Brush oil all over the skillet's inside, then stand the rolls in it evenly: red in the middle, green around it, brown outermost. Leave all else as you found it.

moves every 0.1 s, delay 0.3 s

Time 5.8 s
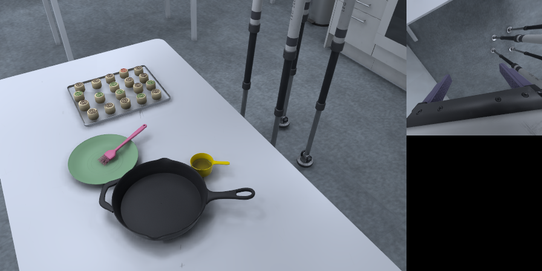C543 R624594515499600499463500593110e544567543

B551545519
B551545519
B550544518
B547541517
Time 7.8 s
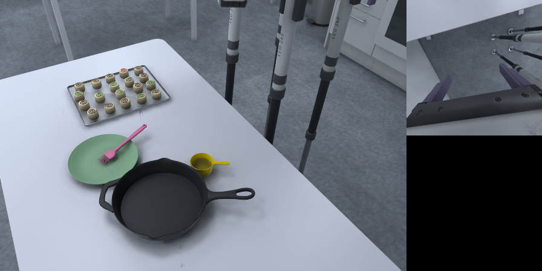C543 R609594452498600499453500588110e526567468

R438528509497524511460e453508508
R438531509495524511460e455513507
R439533508494524511460
R441534508493524511468
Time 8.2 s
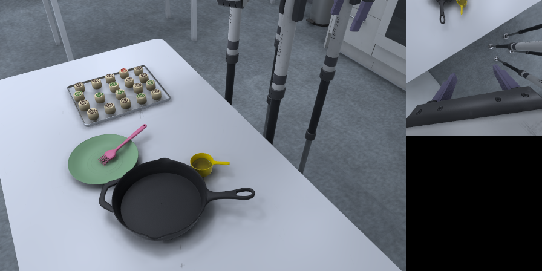C543 R583602455485599498481499598076e504565472

R443535508493524511500
R443537508492523511500
R444538508491523511500
R445538508490523510500e469513515
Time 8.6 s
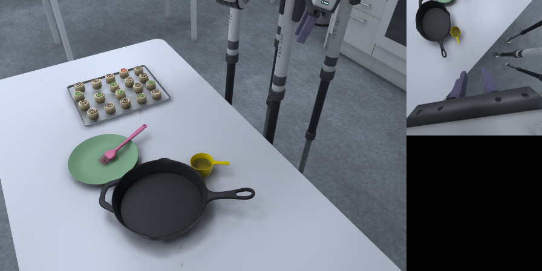C543 R558615458470595498514507599026e487568477

R446538507489522510500e470519512
R447540506488521510500e473515514
R447540507487521511500e478505518
R448540508486521511500e482504516
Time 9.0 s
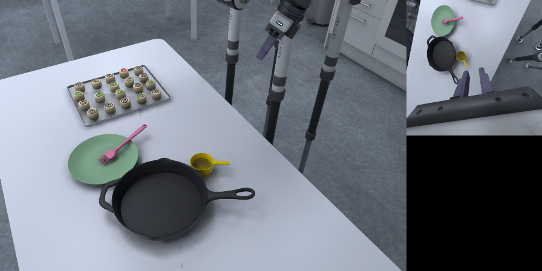C543 R535630462456590498543523587023e474568485

R448540507485521511500
R448541506485520511500
R449541506484519511500
R450542507483518510500
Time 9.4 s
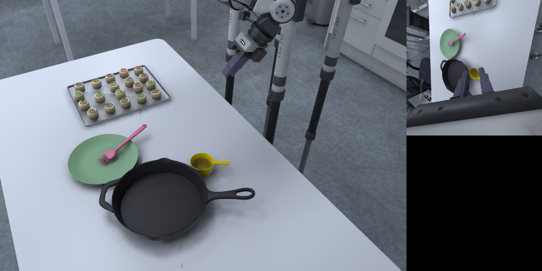C543 R514647465443582498561544566023e464573492

R450542506482518510500
R450543506482517510500
R451543505481516511500
R452543505480516511500e489530498
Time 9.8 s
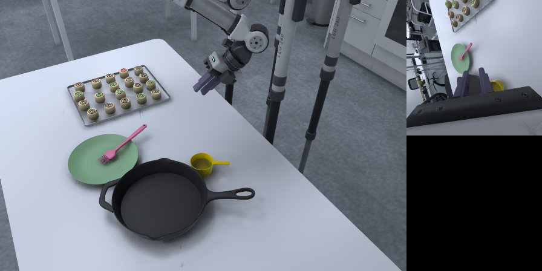C543 R493663467431572498567565535023e458577495

R452544504480515511500e490532498
R453545504481513510500
R456543503484511508500
R470530501490506505500
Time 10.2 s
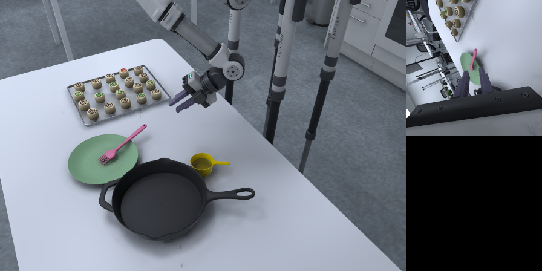C543 R473681470421561498561579501023e453588495

R485514499
R496503499
R499500500500500500500
hold
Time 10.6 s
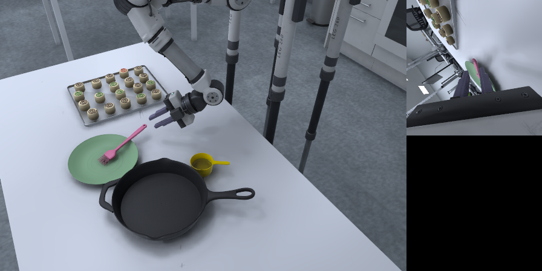C543 R456697472414551498550583475023e449601497

R500500499
hold
R492505497
R478513494500499500500
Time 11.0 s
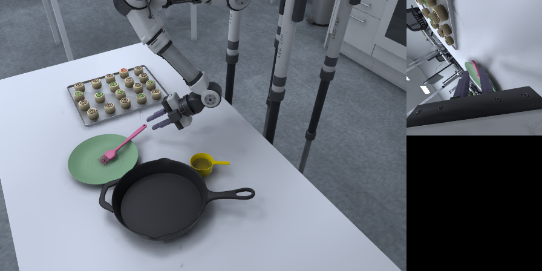C543 R455698472414551498550583474023e449601497

R468519493
R467520495
R475515497
R484509499
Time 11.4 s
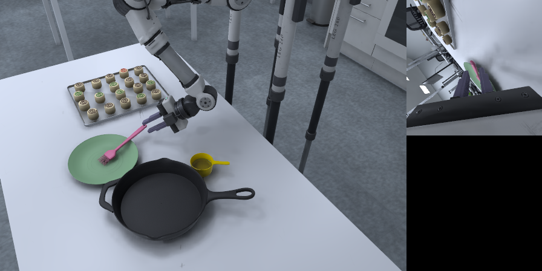C543 R449701470414551497550583474023e448602498

R493504500
hold
hold
hold
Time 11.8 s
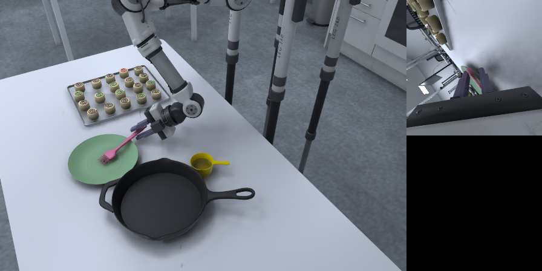C543 R440707469414551497550583475023e446604500

hold
R500501499499499500477
R501502499
R501502500500500500500
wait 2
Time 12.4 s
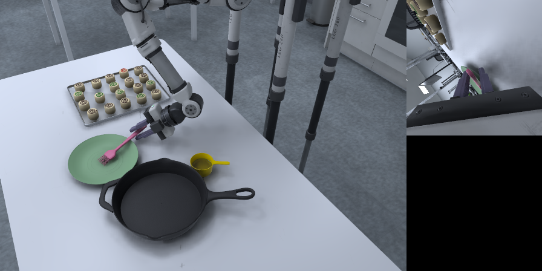C543 R440707469414551496550583474023e446604501

hold
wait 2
R504475498502499499500
R509450496504497499500e495464520
R514434494509493499500e495459527
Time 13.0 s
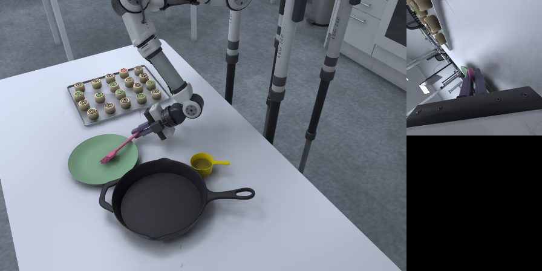C543 R440707469414550497549583474006e446604500

R518438493515488499500e500463522
R523446490520484500500e503468514
R526454488522482500500e508472505
R527462488523482500500e507481502
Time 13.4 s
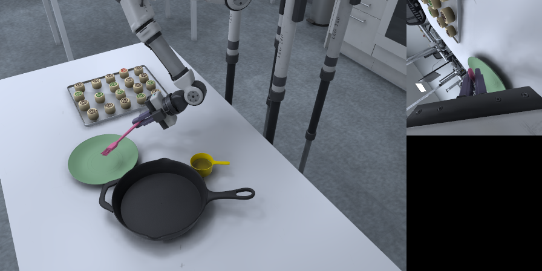C543 R444692467415552496552583481006e445594507

R527467487523482500500e509482497
R528473488523481501500e509487494
R528476487522481501500e508491492
R529480487522481501500e509492490
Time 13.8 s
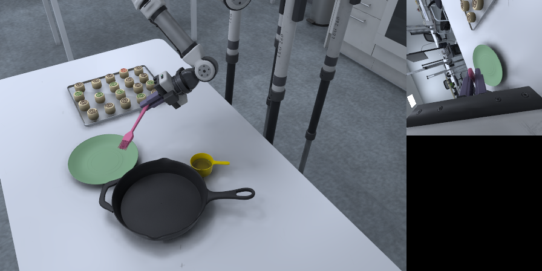C543 R454672463417554491552583519006e447582510

R529481486522481501500e514488487
R530484486521480502500e514490485
R531485486521480502500e509500485
R531488486521480502500e509501484
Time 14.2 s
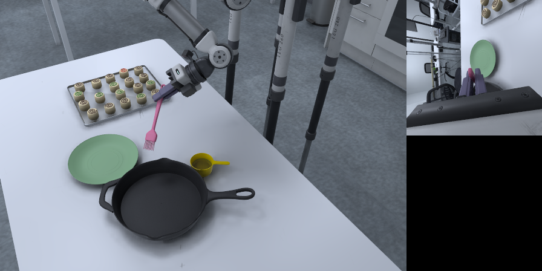C543 R465662458419557487541572556006e451577507

R530489486521480503500e514496482
R532491485521480504500
R533492485521480504500
R534495484520480504500
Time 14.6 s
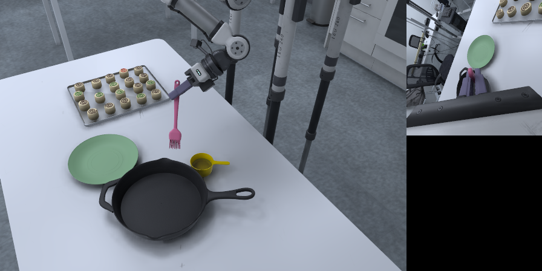C543 R477656452421559482520552583006e455575501

R535497484520479504500
R540501482520479504500
R542504482518480504500
R532505486511487503500
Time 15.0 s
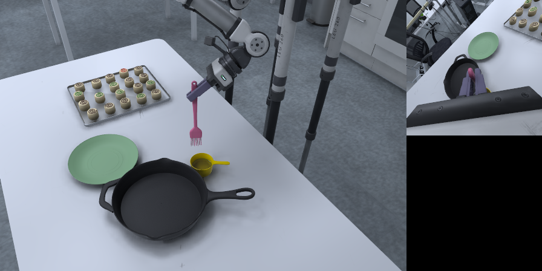C543 R491653446424560477491525596006e464572492

R516503493505495501500
R504501498
R501500499
hold
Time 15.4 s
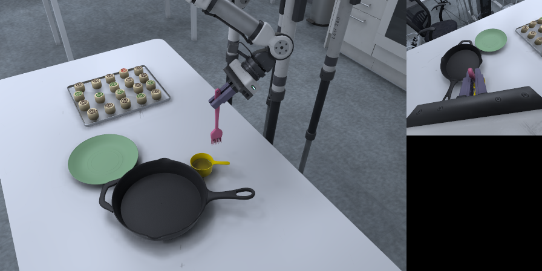C543 R506654439426562473466501594006e474574482

R500500500
hold
hold
R478505489
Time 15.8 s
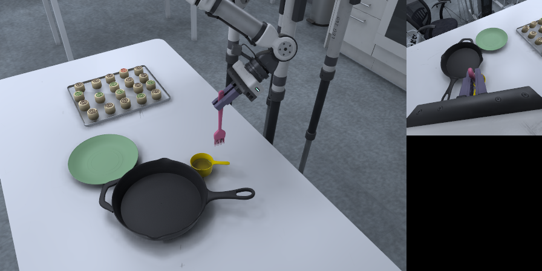C543 R507654439427562473466500594006e475574481

R459511479
R462523481
R481533490499500501500
R495539496
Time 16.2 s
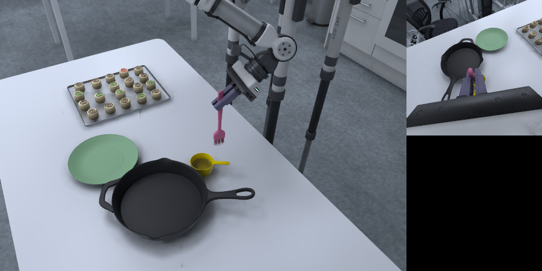C543 R505655438426562473465500594006e473574482

R499537499
R500524500
R500506501
R501478500
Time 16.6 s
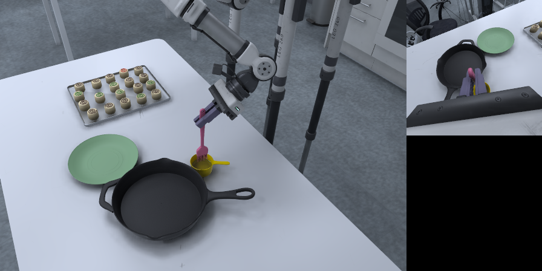C543 R495666432426561473466500594006e469581481

R499457497
R493455484501500499500e491482518
R486468468501500498500e487501512
R480485455501500497500e491511503
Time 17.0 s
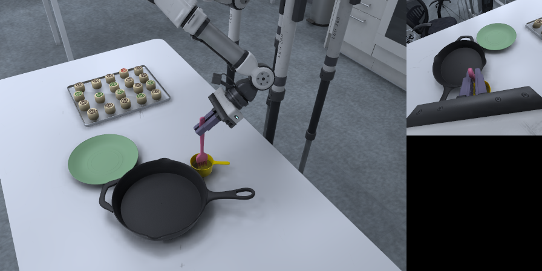C543 R495670432426561473466500594006e469583480

R478494448
R478499445500499498500
R478500445500499497500
R477501445501499497500
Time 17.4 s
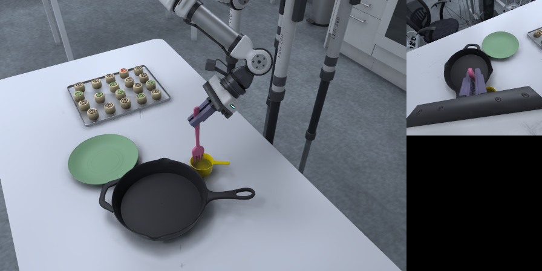C543 R490656421427564474466500594006e466580485

R477501445501499497500
R479508448500500497500
R482517455
R488534471500499499500
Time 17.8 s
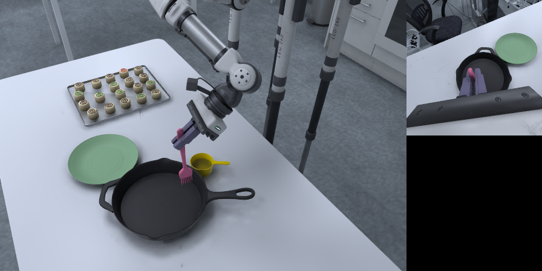C543 R481655399430566475466500594006e468584480

R495544488
R499537498
R501522500
R500508500
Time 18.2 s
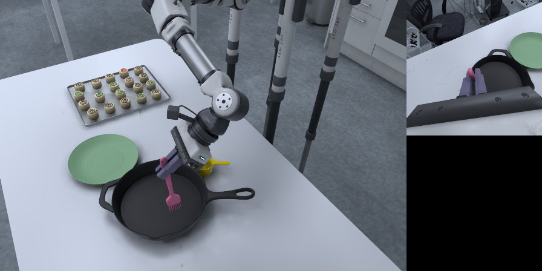C543 R473662382432569476466500594006e473594473

hold
hold
R500501500
R501502500
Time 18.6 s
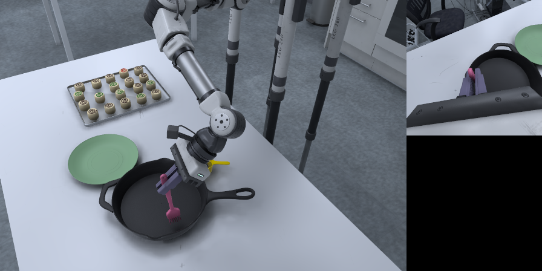C543 R473673381432569475465500594006e474600471

hold
R500501500
hold
hold
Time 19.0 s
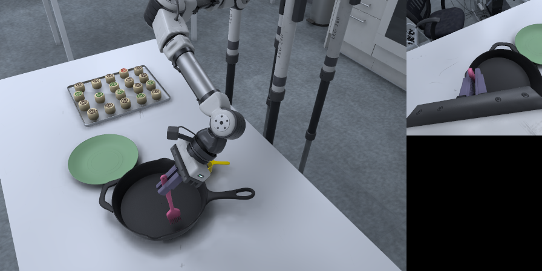C543 R473673381432569475465500594006e474600471

R500501500
R500502500
hold
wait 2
R500501500
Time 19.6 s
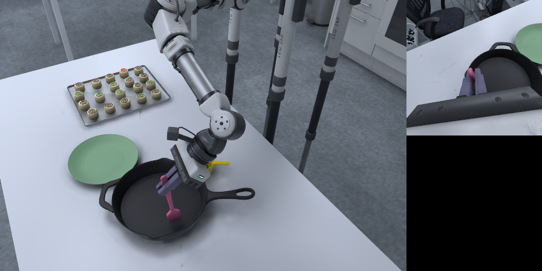C543 R473674381432569475465500594006e474600471

R500502500
R500502500
hold
hold
R505500479
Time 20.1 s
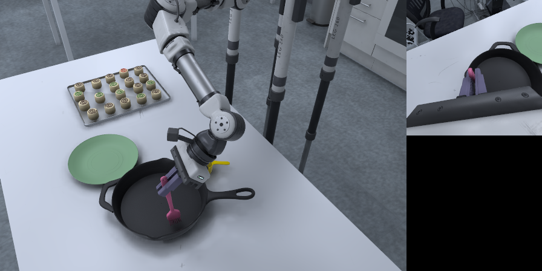C543 R473674381432569475465500594006e474601471

R509501465499500501500
R503501486
R491501522
R480501544
R477501549
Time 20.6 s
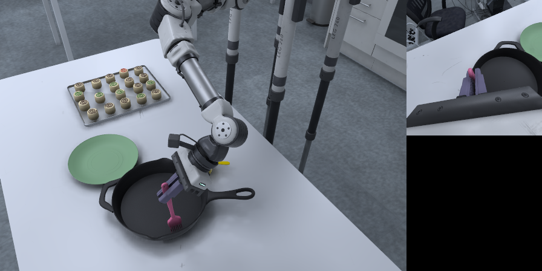C543 R475674374432569475466500594006e479604467

R477501548
R478501547
R477501548e471489532
R477501548
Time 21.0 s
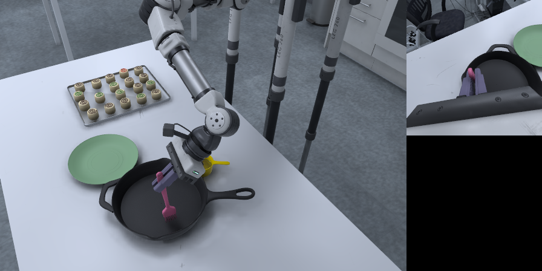C543 R469674387432568473465502594006e469598475

R477501548
R477501547502501501500
R479502548e477495538
R483502542e478504536
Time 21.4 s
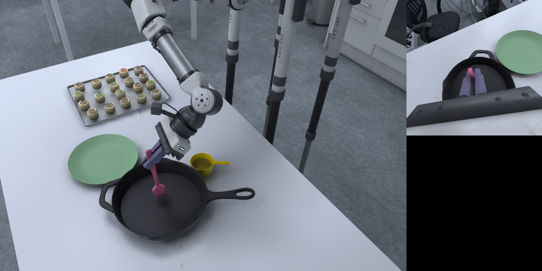C543 R460674406432568473465502594006e456592489

R495501512e491510511
R507501476
R514501453
R515501449
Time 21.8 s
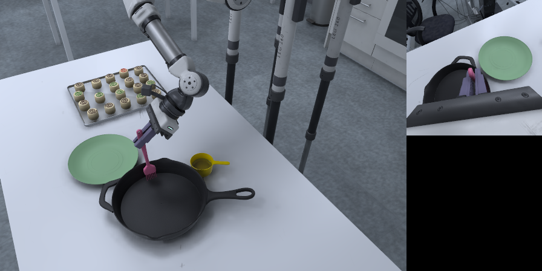C543 R452674424431567473465502594006e447590505

R513501449
R513501448
R513501448
R514501449499499499500
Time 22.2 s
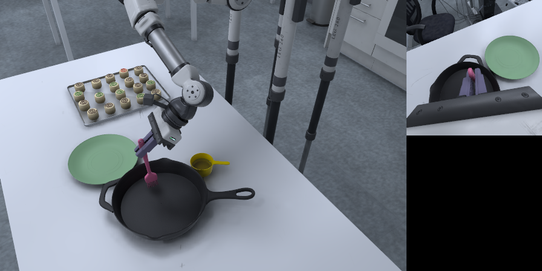C543 R456674411430568476466499594006e452594494

R513501449
R513501449
R515501450
R515501457
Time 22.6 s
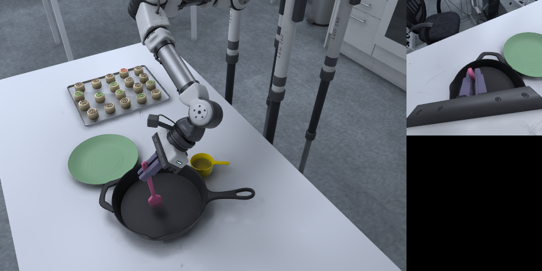C543 R461674391431568476466499594006e463600480

R504501491
R489501528
R477501551
R472501556
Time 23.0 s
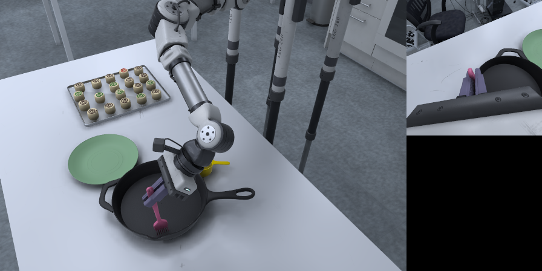C543 R466674372431568476466499594006e478607468

R472501555e460485540
R472501554
R472501555
R473501555
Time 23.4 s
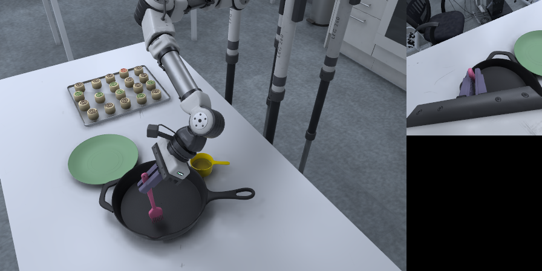C543 R460674386432568473465501594006e464601479

R475501555
R480501549
R493501515
R508501477
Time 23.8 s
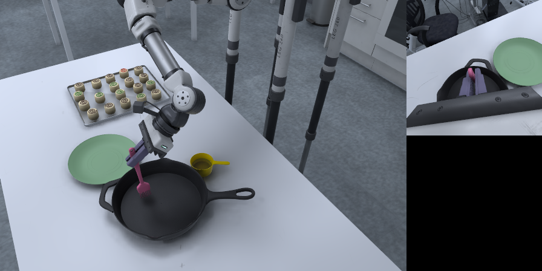C543 R449674408432568473465502594006e451595496

R514501452
R514501446
R512501446
R512501446
